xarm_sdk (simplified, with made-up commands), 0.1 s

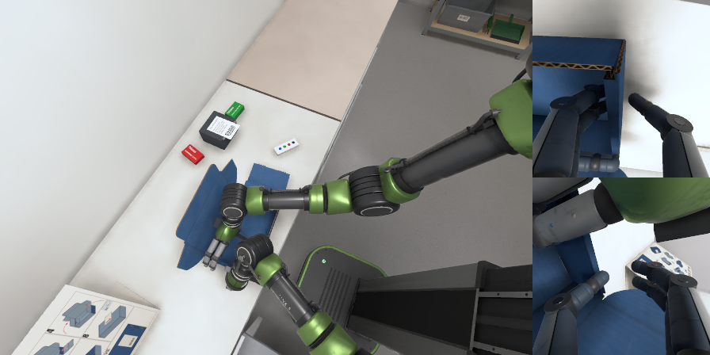R 536 133 109, 8 86 -51, -4 51 86, 28, tips 0 -24 146, 12 21 147, -12 21 147. L 473 127 37, 27 -5 -96, -1 100 -5, 18, tips 0 18 146, 12 -17 147, -12 -17 146. Base. Camera 323 132 903, 21 -37 -91, -90 -43 -4
right.set_servo_cartesian([535.8, 133.0, 109.1, 120.5, 4.1, 177.2])
right.set_gripper_position(191)
right.move_thumb(0.0, -24.3, 146.2)
right.move_index(11.5, 21.1, 146.6)
right.move_middle(-11.5, 21.1, 146.7)
left.set_servo_cartesian([473.0, 127.3, 37.2, -176.8, 15.3, -178.5])
left.set_gripper_position(120)
left.move_thumb(0.0, 18.0, 145.8)
left.move_index(11.5, -17.1, 146.9)
left.move_middle(-11.5, -16.7, 146.4)
base.move(0.0, 0.0, 0.0)

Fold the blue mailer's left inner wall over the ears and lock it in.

right.set_servo_cartesian([534.0, 131.7, 101.8, 120.6, 3.8, 177.2])
right.set_gripper_position(297)
right.move_thumb(0.0, -39.7, 147.7)
right.move_index(11.5, 21.5, 146.7)
right.move_middle(-11.5, 21.4, 146.8)
left.set_servo_cartesian([473.4, 127.2, 36.8, -176.8, 15.3, -178.5])
left.set_gripper_position(119)
left.move_thumb(0.0, 18.4, 145.9)
left.move_index(11.5, -17.4, 147.0)
left.move_middle(-11.5, -17.0, 146.3)
base.move(0.1, 0.0, 0.0)
